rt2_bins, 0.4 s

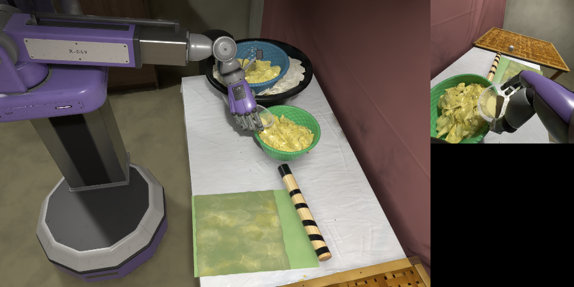R 209 667 170, -8 41 -91, 99 -8 -13, 64, tips 14 8 123, 21 89 122, 4 84 123, -12 80 120, -27 82 106. Camera 923 441 920, -64 9 -76, 15 99 -2

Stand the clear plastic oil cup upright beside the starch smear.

0 132 78 103 163 125 84 120 128 128 128 128 128 128 128 128 128 128 128 128 128 128 128
